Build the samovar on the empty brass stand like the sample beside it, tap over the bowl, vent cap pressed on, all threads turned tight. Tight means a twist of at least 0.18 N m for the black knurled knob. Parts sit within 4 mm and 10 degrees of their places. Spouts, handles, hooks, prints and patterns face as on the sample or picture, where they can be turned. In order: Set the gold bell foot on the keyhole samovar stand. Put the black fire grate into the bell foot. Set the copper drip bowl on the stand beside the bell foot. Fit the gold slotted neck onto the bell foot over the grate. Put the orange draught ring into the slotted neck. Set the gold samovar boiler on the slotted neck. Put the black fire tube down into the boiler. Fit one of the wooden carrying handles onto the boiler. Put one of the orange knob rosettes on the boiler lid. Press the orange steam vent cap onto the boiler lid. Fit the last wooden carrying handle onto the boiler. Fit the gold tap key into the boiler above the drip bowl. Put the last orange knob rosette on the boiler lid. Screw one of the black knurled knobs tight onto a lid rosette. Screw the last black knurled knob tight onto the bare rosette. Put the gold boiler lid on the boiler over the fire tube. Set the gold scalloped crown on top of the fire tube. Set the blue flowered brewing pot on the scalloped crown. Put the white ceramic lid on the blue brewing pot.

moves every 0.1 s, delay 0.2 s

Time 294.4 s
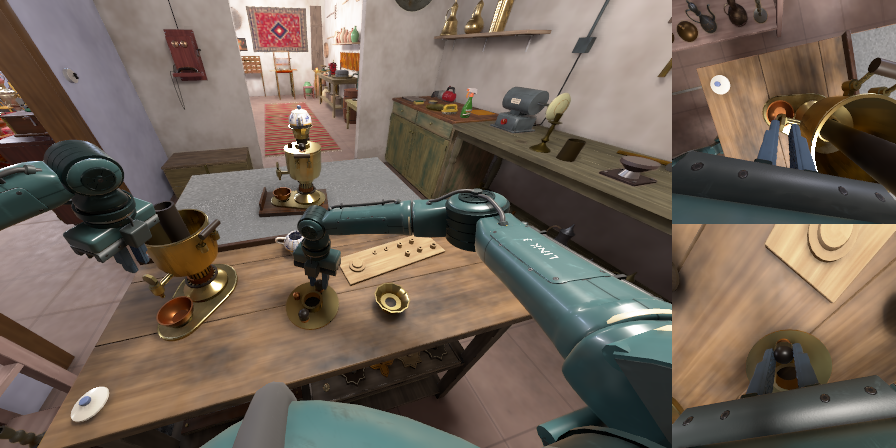C537 R489627348499600500588501452025e557554324 L400585328476597505520500598015e376540261 E486538

R501503500500552500500
R501503500500553500500e500502500
R501503500500553500500
R501503500500553499500
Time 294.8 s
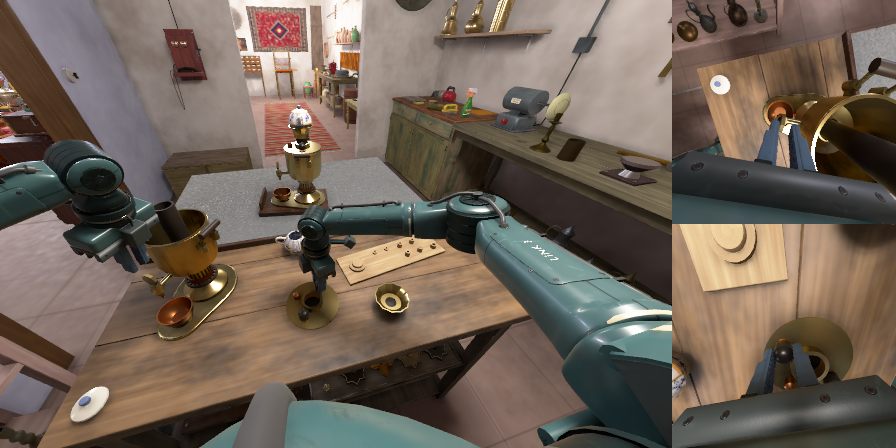C537 R489627348499600500528500404025e558556324 L400585328476597505520500598015e376540261 E486538

R501503500500553499500
R501503500500552500500e501503499
R501503499500552500500
R501503499500552500500
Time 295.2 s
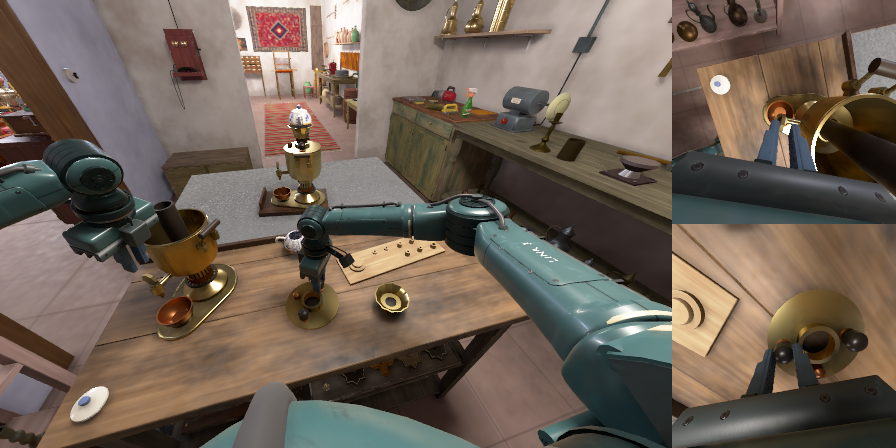C537 R489627348499600500451500413025e558557324 L400585328476597505520500598015e376540261 E486538

R501503499500552500500e499504500
R501503499499552499500
R501503499499552499500
R501503499500553500500
